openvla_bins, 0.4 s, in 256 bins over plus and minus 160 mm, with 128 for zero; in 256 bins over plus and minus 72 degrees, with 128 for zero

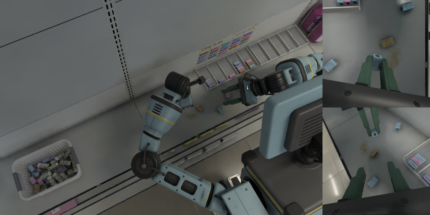R 268 -43 1117, -77 25 59, -5 -94 34, 44. L 120 -28 1153, 30 29 91, 17 92 -35, 16. Base. Camera 2136, 1 -34 -94

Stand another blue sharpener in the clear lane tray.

128 128 128 128 128 128 101 168 127 125 160 169 183 28 128 128 128
